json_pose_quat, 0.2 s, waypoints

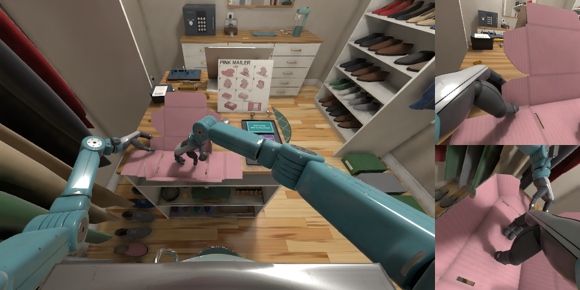R 478 125 20, -1 -9 -100, 18 98 -9, 40, tips 15 19 125, 21 74 125, 4 75 125. L 569 304 23, 5 -73 -68, -100 -7 0, 26, tips 15 -26 125, 21 -67 125, 4 -67 125. Base. Head 0 50. Camera 128 0 552, 64 0 -77, 0 -100 0
{"right": {"position": [0.478, 0.125, 0.020], "rotation": [0.004, -0.088, -0.995, 0.043], "gripper": 0.040, "thumb": [0.015, 0.019, 0.125], "index": [0.021, 0.074, 0.125], "middle": [0.004, 0.075, 0.125]}, "left": {"position": [0.569, 0.304, 0.023], "rotation": [0.272, 0.671, -0.626, 0.290], "gripper": 0.026, "thumb": [0.015, -0.026, 0.125], "index": [0.021, -0.067, 0.125], "middle": [0.004, -0.067, 0.125]}, "base": [0.000, 0.000, 0.000], "head": [-0.001, 0.872]}

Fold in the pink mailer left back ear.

{"right": {"position": [0.477, 0.122, 0.016], "rotation": [0.005, -0.089, -0.995, 0.051], "thumb": [0.016, 0.019, 0.125], "index": [0.022, 0.074, 0.125], "middle": [0.004, 0.074, 0.126]}, "left": {"position": [0.549, 0.304, 0.043], "rotation": [0.246, 0.684, -0.636, 0.260], "thumb": [0.015, -0.026, 0.124]}, "base": [0.000, -0.001, 0.000], "head": [-0.016, 0.868]}
